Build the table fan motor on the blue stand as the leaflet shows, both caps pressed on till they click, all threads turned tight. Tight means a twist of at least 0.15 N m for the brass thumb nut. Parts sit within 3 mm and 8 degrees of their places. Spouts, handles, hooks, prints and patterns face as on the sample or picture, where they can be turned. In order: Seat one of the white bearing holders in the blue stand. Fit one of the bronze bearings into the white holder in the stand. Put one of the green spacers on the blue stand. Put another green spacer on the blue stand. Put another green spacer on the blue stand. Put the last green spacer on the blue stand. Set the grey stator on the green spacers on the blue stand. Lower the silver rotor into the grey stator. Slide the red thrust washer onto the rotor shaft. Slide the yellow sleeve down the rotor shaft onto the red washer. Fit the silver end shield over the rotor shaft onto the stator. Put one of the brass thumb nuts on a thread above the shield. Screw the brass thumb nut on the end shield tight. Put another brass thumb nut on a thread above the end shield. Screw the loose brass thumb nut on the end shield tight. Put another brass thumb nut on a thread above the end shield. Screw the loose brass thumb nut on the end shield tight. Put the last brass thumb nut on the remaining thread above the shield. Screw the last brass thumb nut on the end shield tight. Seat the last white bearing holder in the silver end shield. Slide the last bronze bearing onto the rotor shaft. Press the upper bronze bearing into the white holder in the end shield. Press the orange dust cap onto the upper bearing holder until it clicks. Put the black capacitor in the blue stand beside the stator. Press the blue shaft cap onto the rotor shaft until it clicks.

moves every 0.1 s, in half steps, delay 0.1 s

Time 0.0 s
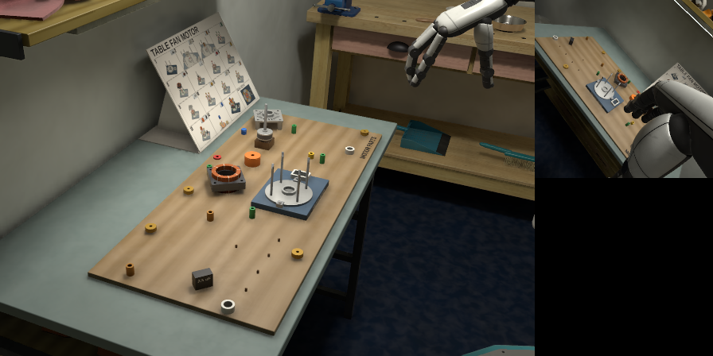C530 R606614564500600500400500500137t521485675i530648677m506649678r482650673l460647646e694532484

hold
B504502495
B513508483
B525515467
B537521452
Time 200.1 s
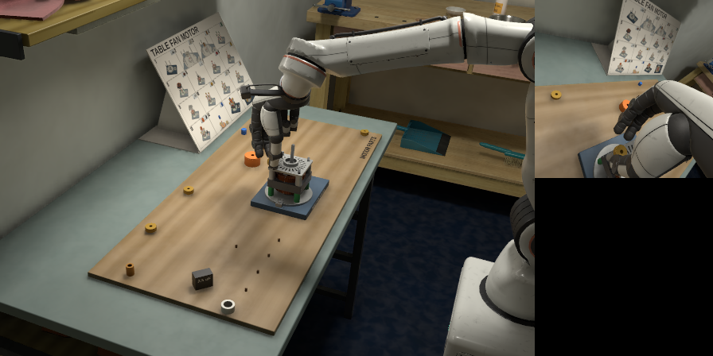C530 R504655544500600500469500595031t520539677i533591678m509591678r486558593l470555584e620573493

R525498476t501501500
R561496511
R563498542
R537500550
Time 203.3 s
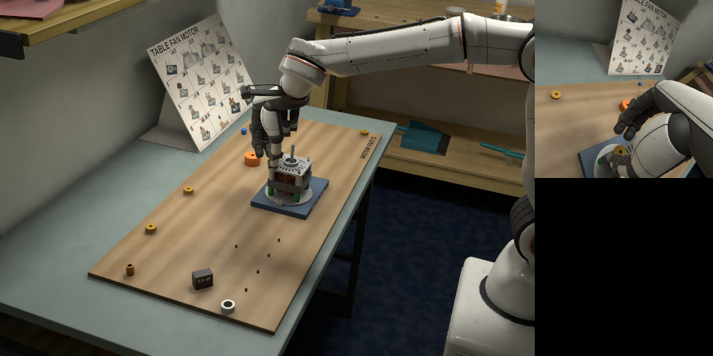C530 R504656544500600499469501595030t519539677i533591678m509591678r486558593l470555584e620573492

R525498476t501501500
R560496510
R563498542
R538500552
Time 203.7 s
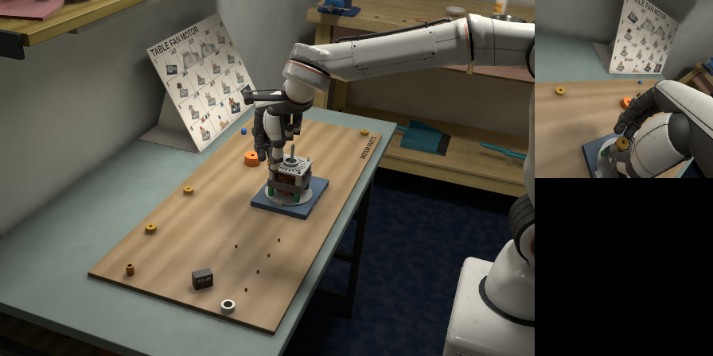C530 R511656543500600500469500595028t522542677i533591678m509592678r486558593l470555584e625572491

R481500525
R435500486
R439500457
R473500450t505506499
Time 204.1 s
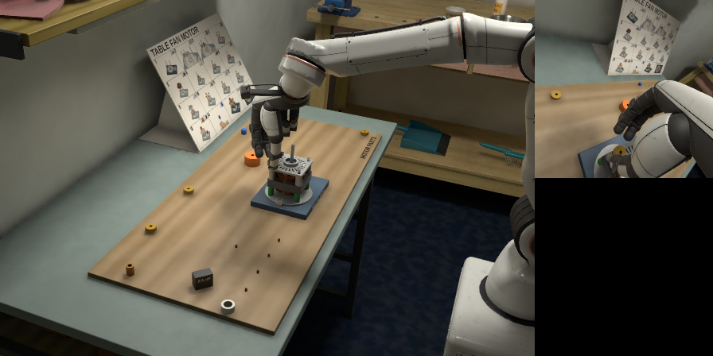C530 R504656544500600499469500595031t520539677i533591678m509591678r486558593l470555584e620573493

R525498476t501502500
R558496506
R546500522
R515504519t500499500
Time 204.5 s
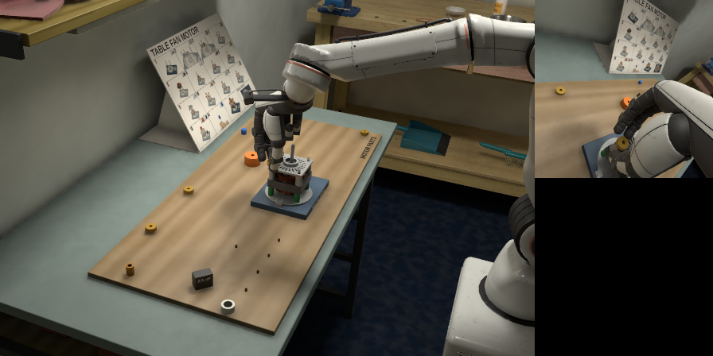C530 R509656541500600500469500595029t522542677i533591678m509593679r486558593l470555584e623572491

hold
R499500506i500501501
hold
R503498501
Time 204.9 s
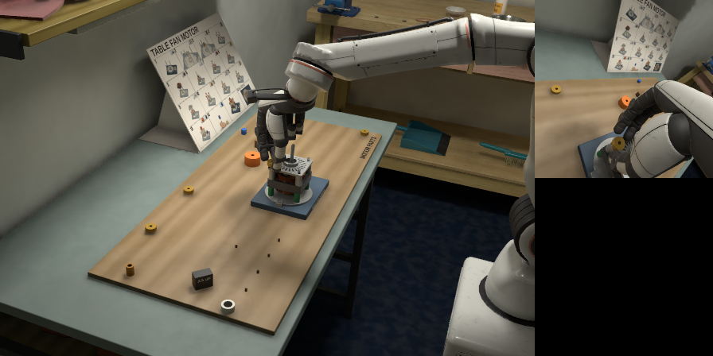C530 R509656543500600500469500595029t522541677i533591678m509591678r486558593l470555584e623572491

hold
hold
R516496520
R524494535
R485496517
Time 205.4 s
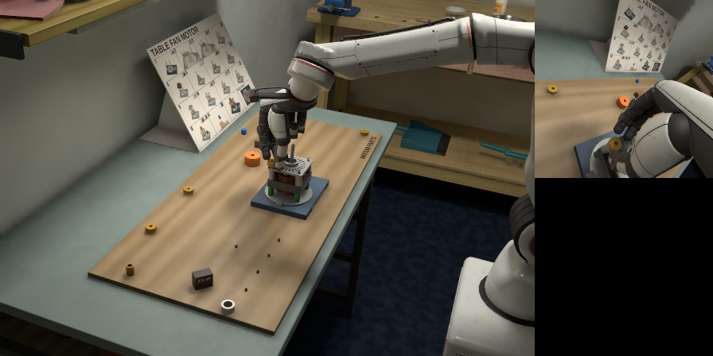C530 R512656547500600500469500595029t522541677i533591678m509591678r486558593l470555584e625572492

R440498483
R441500456t502502500
R475502447t505506499
R527500472t501502500
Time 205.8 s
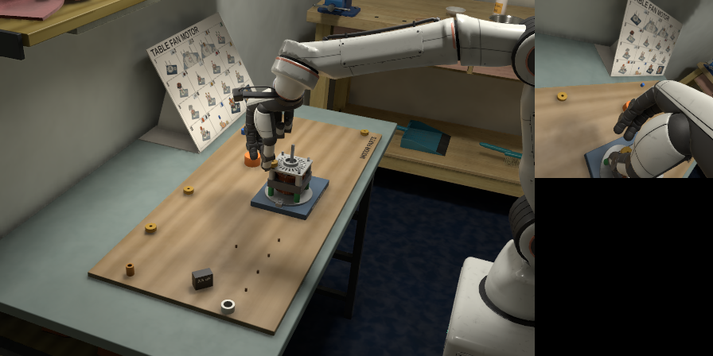C530 R503656541501600500469500595029t521541677i533591678m509591678r486558593l470555584e618573492

R561496511
R562500545498500501500
R536502553
R476500526
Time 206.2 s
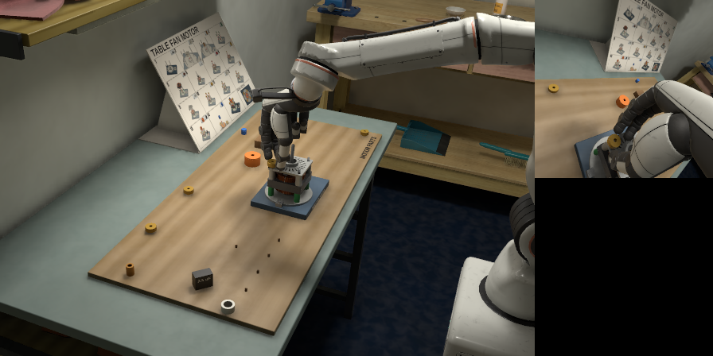C530 R512656545499600500469500595028t522542677i533591678m509591678r486558593l470555584e626571491

R433498488
R441500456
R477502448t505506499
R527498472t501501500
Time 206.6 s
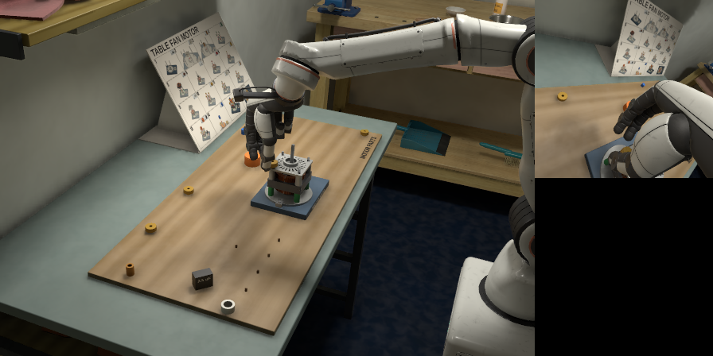C530 R503656541500600500469500595029t521541677i533591678m509591678r486558593l470555584e618573492

R558496506
R546500522
R516504520m499495498
R497502514
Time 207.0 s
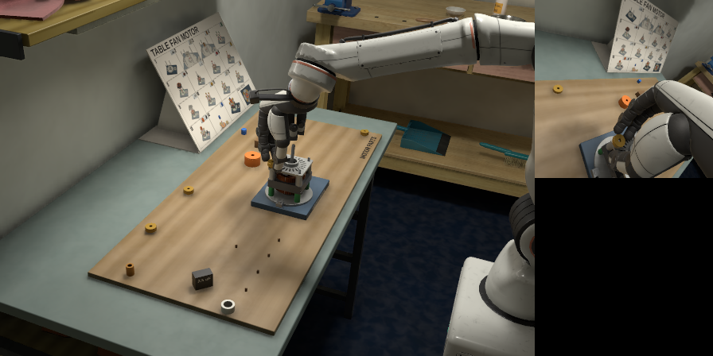C530 R510656542499600500469500595029t522542677i533591678m509592678r486558593l470555584e625572491

hold
hold
Rm500501501
R502498499500496500500t499502500i500497500m500498501
R502498499500484500500t500505499i500497499m500499500
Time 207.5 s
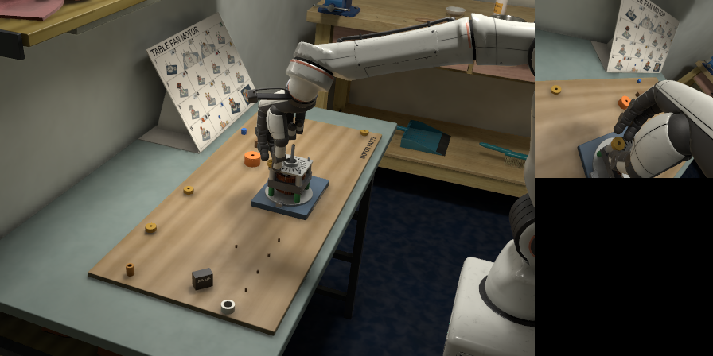C530 R509656543500600500469500595028t522542677i533591678m509591678r486558593l470555584e624572491

R503498501500468500500t500502500i500498500m500498500
R503498501500450500500
R503498501498440501500t500499500
R503498501498442501500
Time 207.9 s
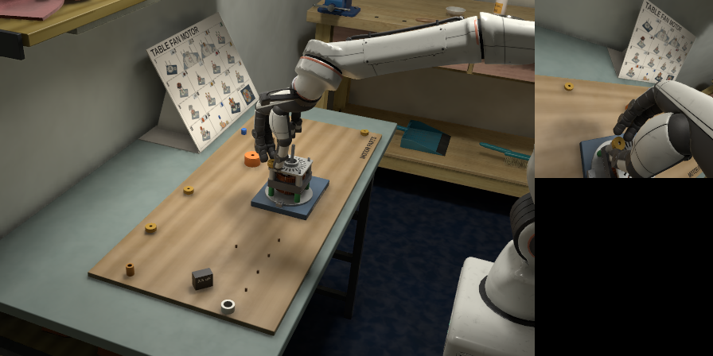C530 R509656543501600500443500582024t522544677i533589678m509589678r486558593l470555584e630571491

R503498501499446503500
R503498501499448503500
R503498501499452503500
R503500501498454501500
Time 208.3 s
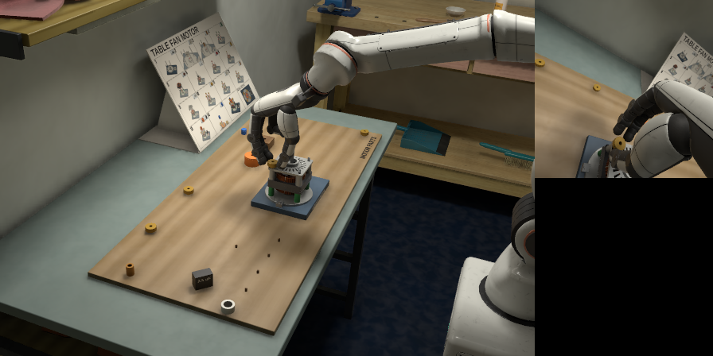C530 R509656543501600500418501557024t522544677i533589678m509589678r486558593l470555584e633571491

R501498502498454501500
R501498502499456503500
R501498502499464503500
R500498500497480502500
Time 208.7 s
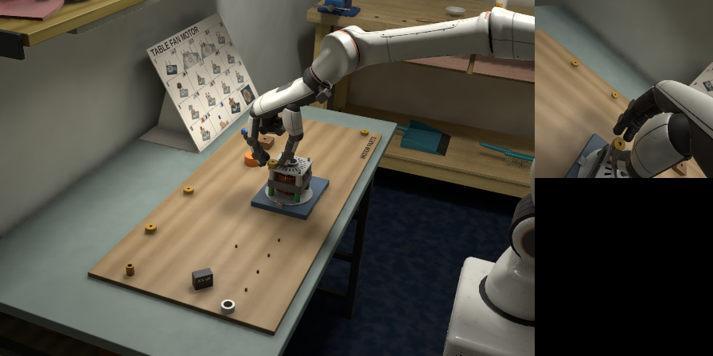C530 R509656543500600501403500526024t522544677i533589678m509589678r486558593l470555584e632571492

R500498500
hold
R503500498500500500500
hold
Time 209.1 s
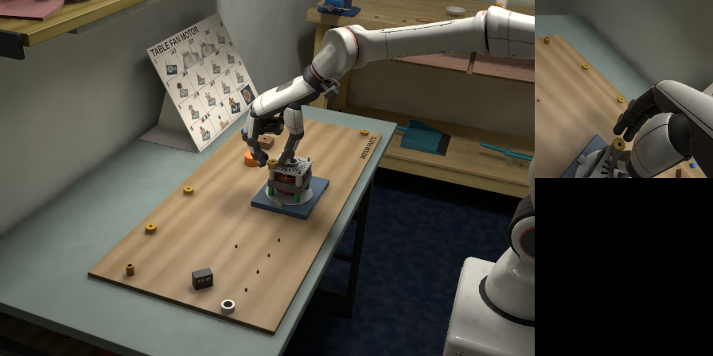C530 R509656543499600500401499517024t522544677i533589678m509589678r486558593l470555584e631571493

R503498501t500503500i500495500m500496500
R504500502t500505500i500494500m500494500
R504502502i500493500
Rt500505500i500493499m500499499
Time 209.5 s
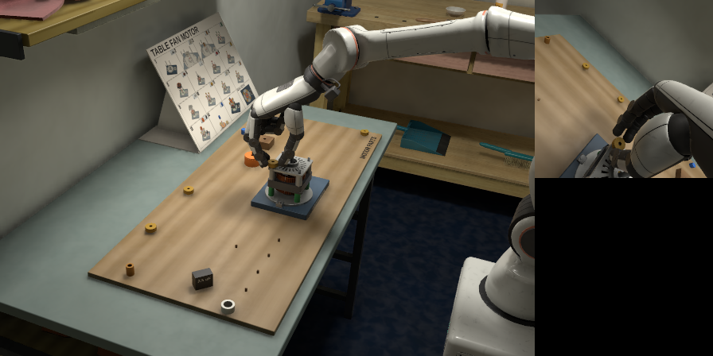C530 R509656543500600500401500517018t522546677i533585679m509586679r486558593l470555584e631571493

R503502501t500505498i500496498m500496498
Rt501516495i499492497m500491496r500500497l501501497
R503502501500504500500t502525490i497488495m499486494r500500496l501501496
R503500501500518500500t502527490i497487495m499486494r500500496
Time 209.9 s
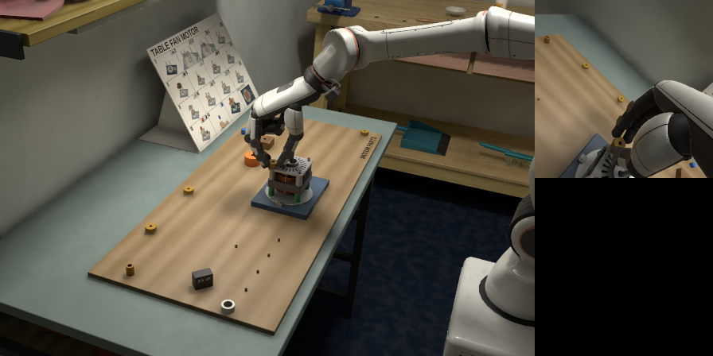C530 R510657543499600500402499517014t522549676i534582678m509585678r486558592l470556583e631571493

R503500501500532500500i497487495r500500496l501501496
R501500502500542500500t503525491i497486495r500500496
R501500502502546499500r500501496l501501497
R503500501502548499500r500501496l500501497
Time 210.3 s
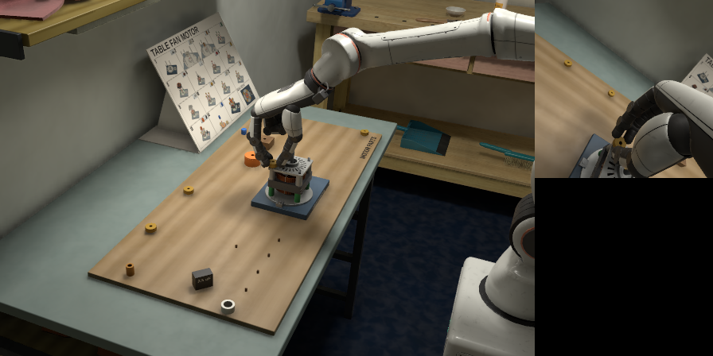C530 R510657543500600499409500541012t520550676i534582678m509584678r486558587l470557578e633571491

R503500501502548499500
R502500503502550499500t506525491r500501496l500501497
R502500503503546501500
R502500503503540501500t507525491i498488496m499486494r500501497l500501497
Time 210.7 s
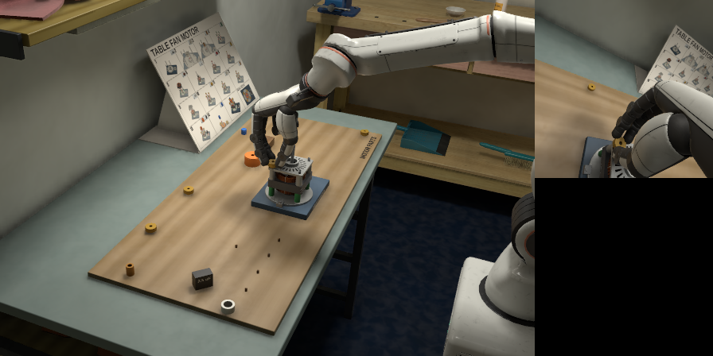C530 R509657543499600500432500573011t519550676i534581678m509585678r486559582l470558574e632571491

R505500504500526500500t508525491r499502498
hold
hold
R504500502501538497500
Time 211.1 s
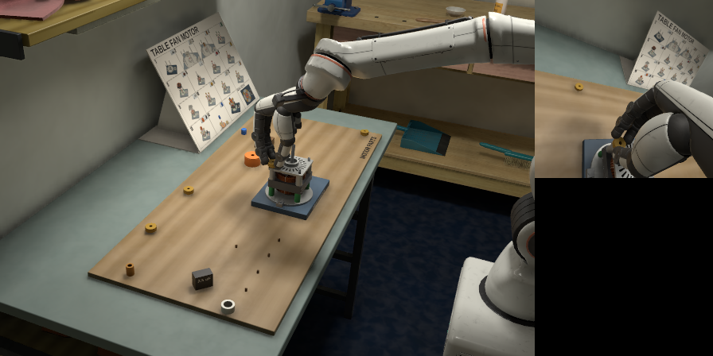C530 R509657543499600500441499581011t519550676i534581678m508584678r486560580l469559572e631571491

R504500502499570498500
R502500503502554499500
R504500502502524499500
Rt510525491r500501499
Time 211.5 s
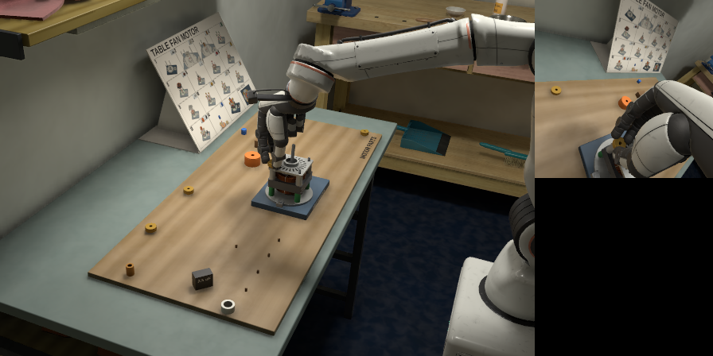C530 R509657543499600500471499596011t518550676i534580678m508584678r485560580l469559572e624572491

hold
R503498501500500500500
hold
Rt511525491i496488495
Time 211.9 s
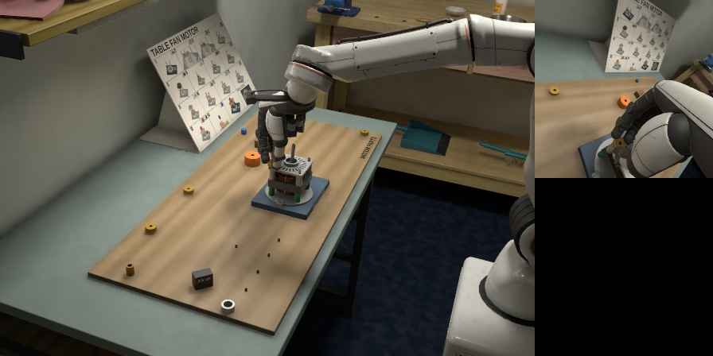C530 R509657543499600501472499596011t518550676i535580678m508584678r486561580l469559572e623572491

hold
R503498501500500500500
hold
Rt512526491
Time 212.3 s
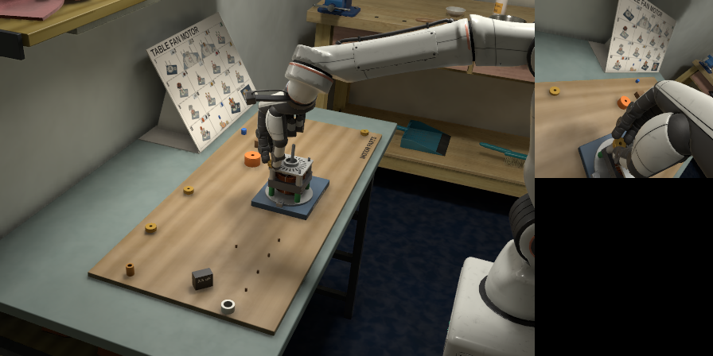C530 R509656543499600501471499596011t519550676i533580678m508584678r486561580l469559572e623572491

hold
hold
R504500502499498498500t506513496i499494498m500493497
R505500504t499500500i500499500m500499500
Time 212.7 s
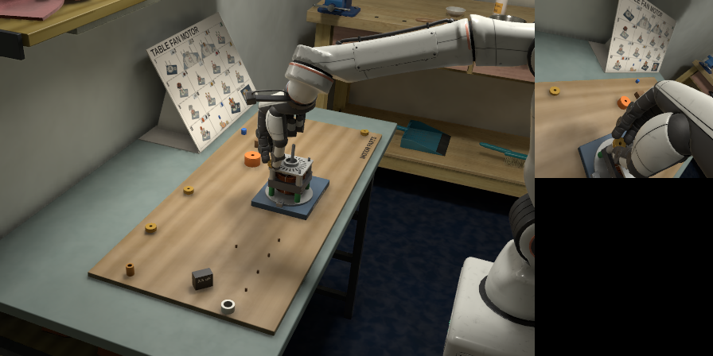C530 R509657543499600501471499596011t519550676i534581678m508584678r486561580l469559572e623572491

R507500503497498499500t500499500i500501500m500501500r501500500l499500500
Rt500499500i499502500m500502500
R506500501t501499500i499502500m500502500
R506500501500502500500t500498500i499503500m500503500
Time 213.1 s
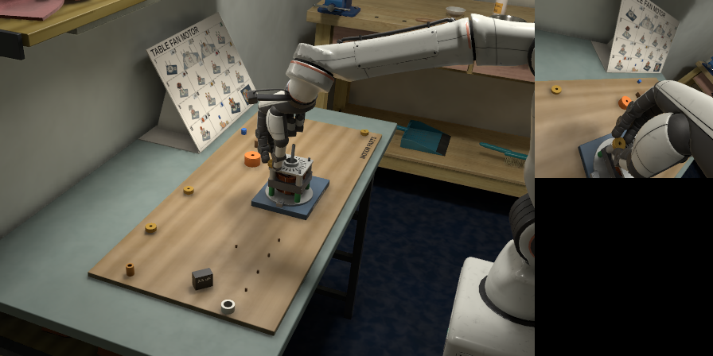C530 R509657543499600500469500595016t518548676i534583678m508586678r487561580l468559572e624572491

Rt500497500i500504500m500504500r499500500l501500500
Ri500504500m500502500
Ri500504500
Rt501500500i500503500
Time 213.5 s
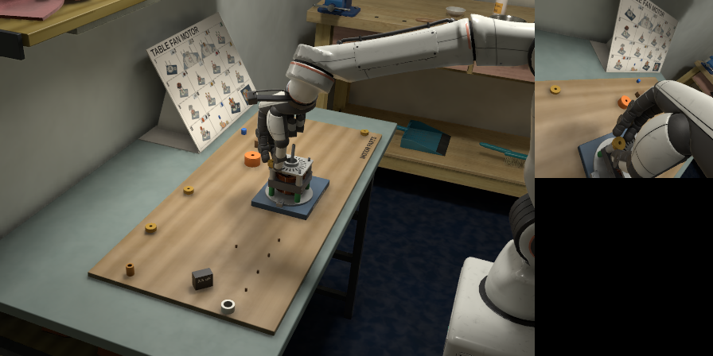C530 R510657543499600500470499595022t518545676i534586678m508589678r486561580l468559572e624572491

hold
Ri500499500
R500496500t501498500i500503500m500502500r500499502l501498505
R500482500t502497500r500497509l501498504
R498470501r500498506l501497508
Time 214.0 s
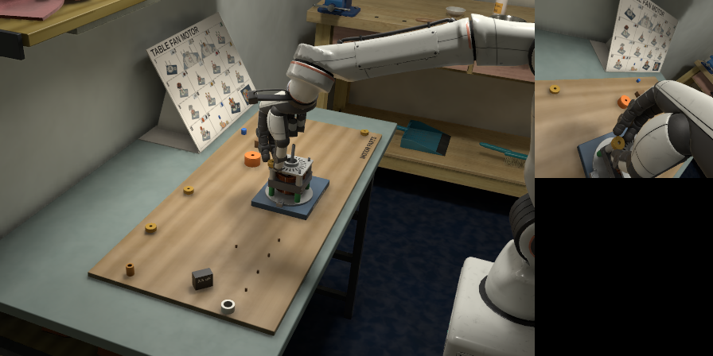C530 R510657543500600500470500595023t519545676i534588678m508589678r486561580l468559573e624572491

R491470501500498500500l501499505
R478482503r500498505l501500505
R451498507500496500500l501500502
R429510510500494500500m501500500r500498505l500500502
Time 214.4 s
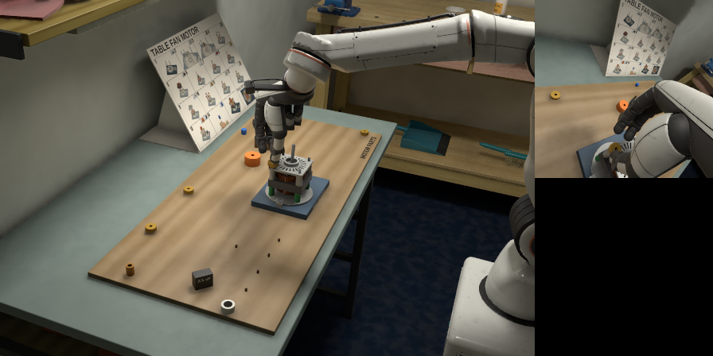C530 R507651543500600500469500595028t521542676i534591678m508591678r486558587l469556581e622572492

R410522511501494502500r500500503l500500502
R400528513501492502500l500500502
R395534514501492502500r500501502
R395538514502492503500l501499501
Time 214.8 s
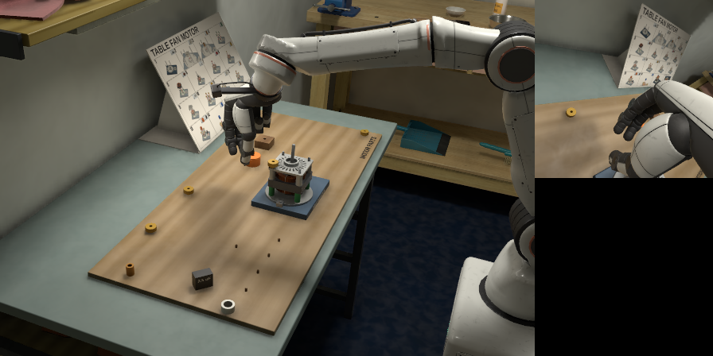C530 R489655546501600500465500594028t521542676i534591678m509591678r486556593l469556583e605578495

R403538511501492504500
R415534510501494504500
R435524508501496504500
R456516506502496503500
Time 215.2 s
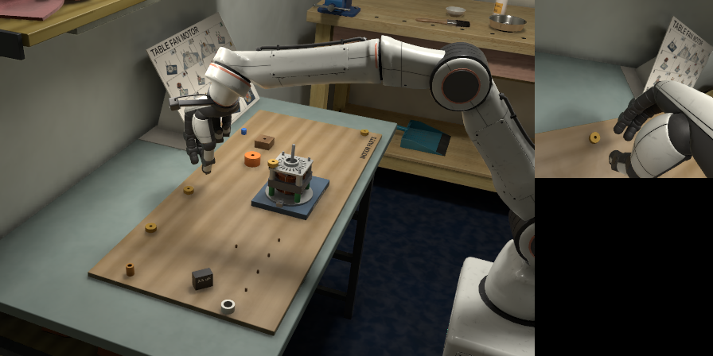C530 R467664548501600501460500592028t521542676i534591678m509591678r486557594l470555584e586590499

R478506503
hold
hold
R503496501499500503500
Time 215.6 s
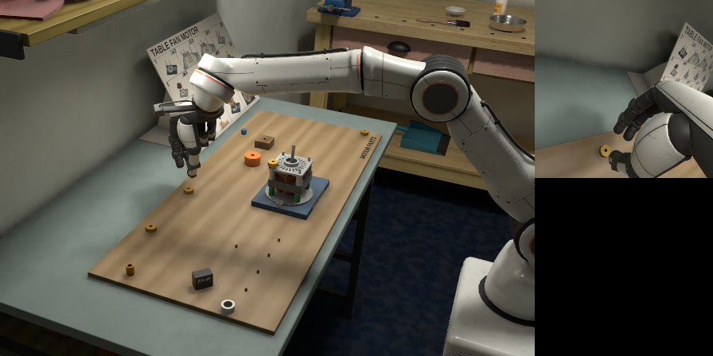C530 R461666549500600502458499591028t521542676i534591678m509591678r486557594l470555584e581595500

hold
R501500502
R501514502
R503532501
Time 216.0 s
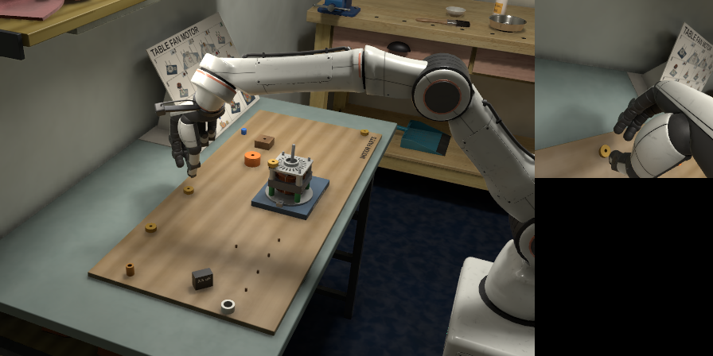C530 R461666549499600501458498591028t521542676i534591678m509591678r486557594l470555584e581594500

R503550501
R500556500t500501501i500498501m500497500
R503548501t500504501i500496501m500494500
R503530501i500495500
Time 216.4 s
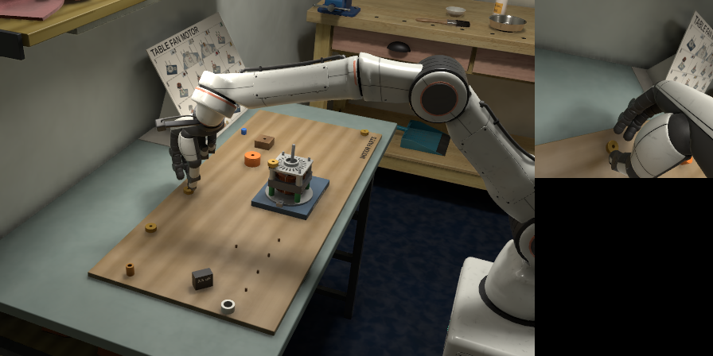C530 R461676549499600501458499591027t521542676i534591678m509590678r486557594l470555584e580595500

R503512501t500506500i500493500m500494500
Rt500506500i500493500m500494500
Rt500501500i500494500m500499500
Rt500504499i500497499m500498499
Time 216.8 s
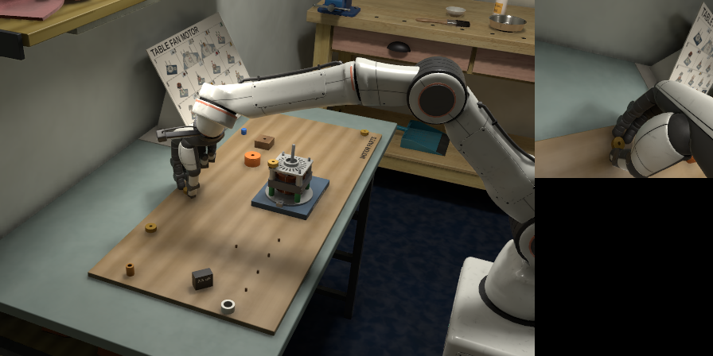C530 R461680549499600501458498591017t521546677i534584679m509584679r486557594l470555584e580596500

Rt501510497i499497498m499496498r500500497l500500498
Rt502515495i499495497m499494497r500500496l501500496
Rt502515496m499493497r500500496
Rt501514496i499493498r500500496l501501496
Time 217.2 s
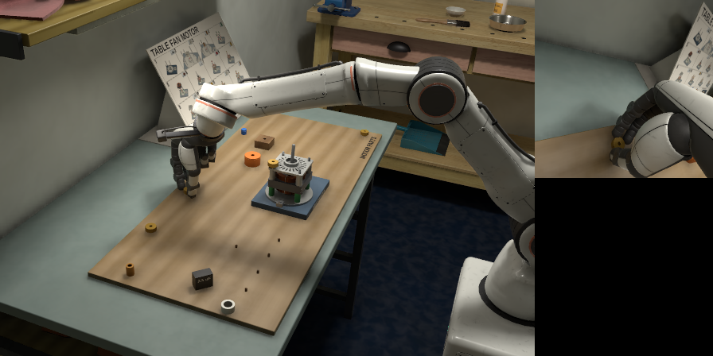C530 R461680549499600501458498591015t521548677i534583678m509584678r486557591l470555582e580596500

Rt501509497i499495499m500495498r500500496l501501496
Rt501511497r500500496
Rt501512497i498494498m500494498r499501496l500501497
Rt501510497i499495498m500495498r499501496l500501497
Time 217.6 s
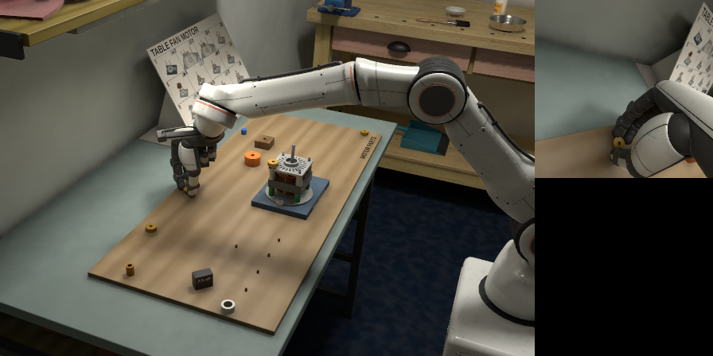C530 R461680549499600501458498591015t521548677i534583678m509583678r487557586l471556577e580596500

R503498501t501512497r499501496l500501497
R503486501t501513496i499494498m500494497r500501496l500501497
R507474500t501510498i499496499m500495498
R516464501r500502498l500501498
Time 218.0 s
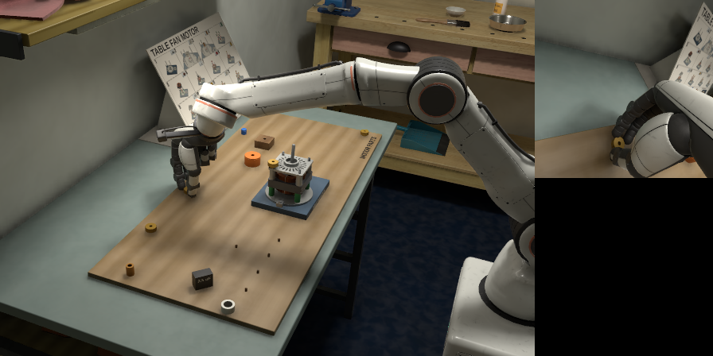C530 R461680549499600501458498591015t521548677i534583678m509584678r486558582l470558574e580596500

R527460501l500501499
R546450503500498500500t501510497r499502499
R563438503
R578428505500498500500t501511497i499495499r499502499
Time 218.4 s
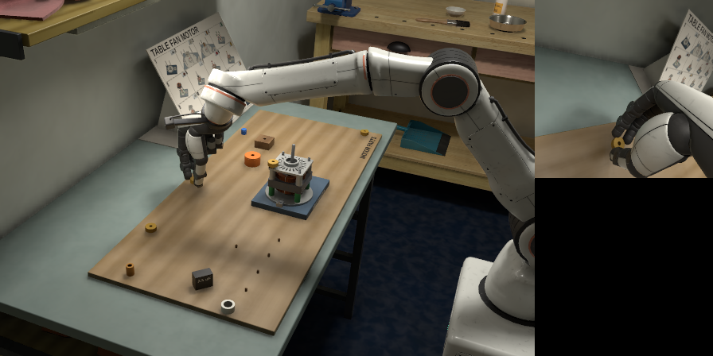C530 R467672549499600502458498591015t521547677i534583678m509584678r486559580l469559572e586590499

R587428503t501512496i499494498
R593430504499498498500t502513496i498494498m500494497
R595434505t502514496i498494498m500493497
R598438505499498498500
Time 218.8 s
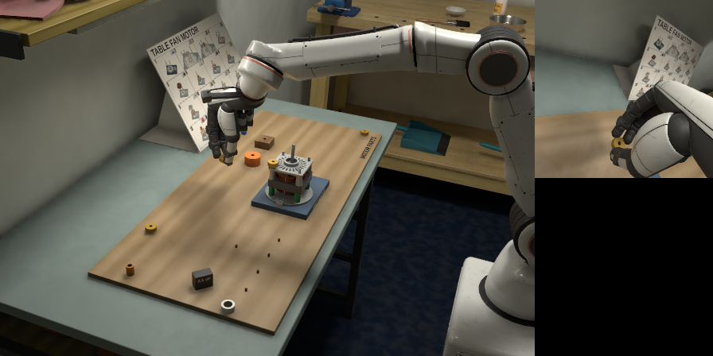C530 R484657550498600502456497590014t521548677i534582678m509584678r485561579l469559572e604579497

R600442504499498498500
R603448505
R604456504499498496500
R602472503499496496500
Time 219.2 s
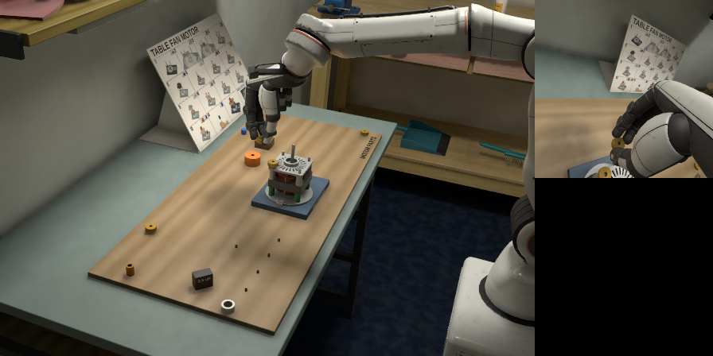C530 R508644551497600502455497589014t521548677i533583678m509584678r485561579l469559572e630571491

R594486503
R570504503
R546516503
R530528501499498498500
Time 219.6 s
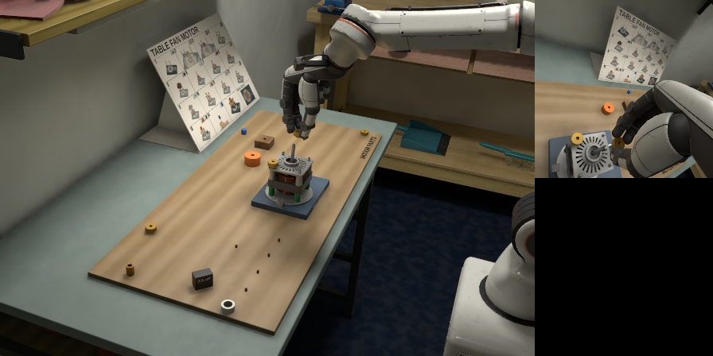C530 R525641552498600502453497588014t521548677i533583678m509584678r485561579l469559572e642570487

R523536501t502509497i499496498m499495498
R517540503t502510497i499495498
R511536502
R507522500t502510498i499495499
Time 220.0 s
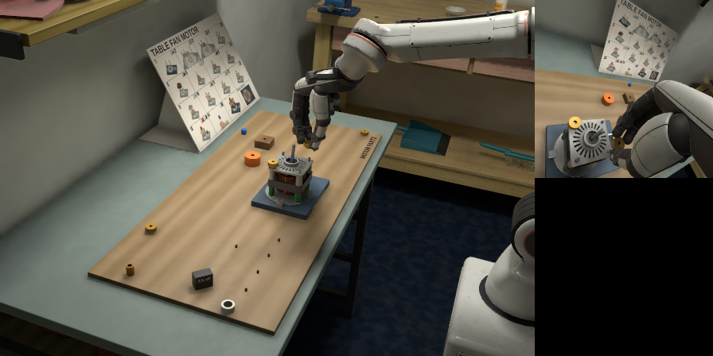C530 R530649552498600501452498588015t521547676i533583678m509584678r485561579l469559572e646570486

R502506499
Rt502511498m500494498
Rt501510497m500495498
R503500501
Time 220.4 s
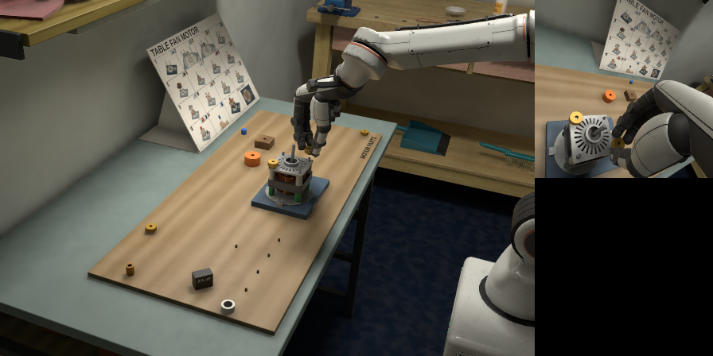C530 R530652552498600501453498588015t521548677i534583678m509584678r485561579l469559572e645570486

R503508501
R501516502500502500500
R500518500
R500512500
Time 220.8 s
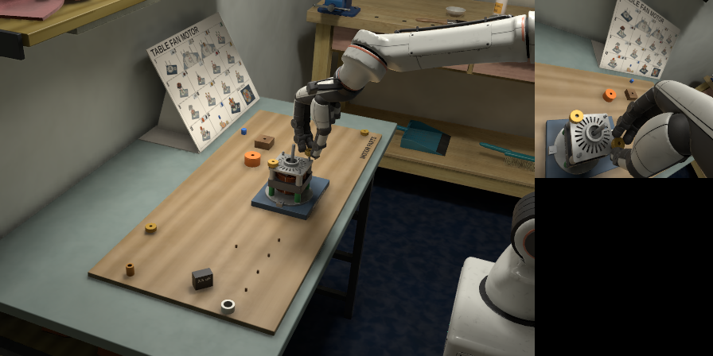C530 R530654552499600501453498588015t521547677i533583678m509584678r485561579l469559572e645570486

hold
R503500501
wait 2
Rt501505499i500498499m500498499
R501502502t500499500i500499500m500499500
Ri500501500m500501500
Rt500499500i500502500m500502500
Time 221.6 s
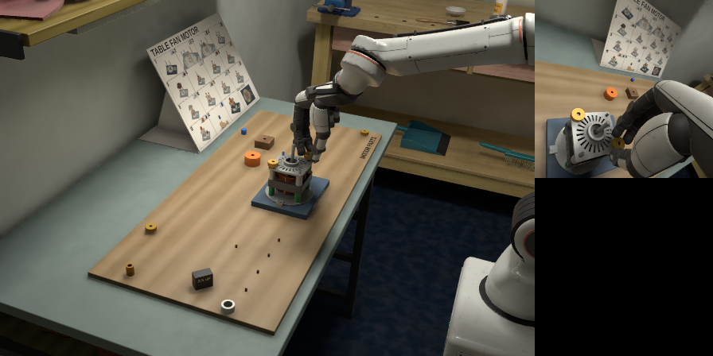C530 R530655552499600501453498588018t521545677i534584678m509584678r485561579l469559572e645570486

R502502499t500499500i500503500m500503500
Rt500498500i500504500m500503500
Rt500494500i500507500m500506500r500498505l501498504
Rt500496500i500505500l500498504
Rt500498500m500503500r500498510l501497508
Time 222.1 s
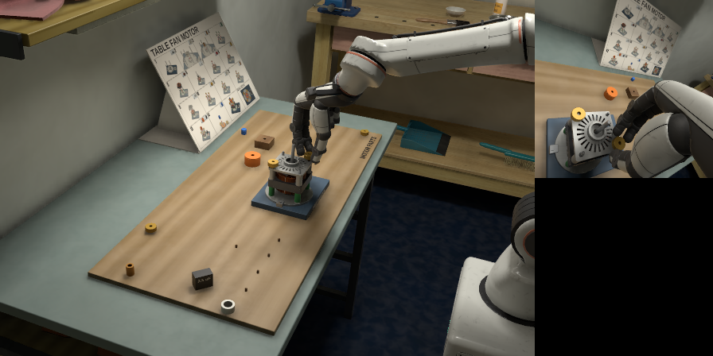C530 R530656552499600501453498588024t521543677i534588678m509588678r485560580l469559573e645570486

Rr500499507l500499505
Rt501501500r500500505l501500505
Rr500500503l501500502
Rr500500503l501500502
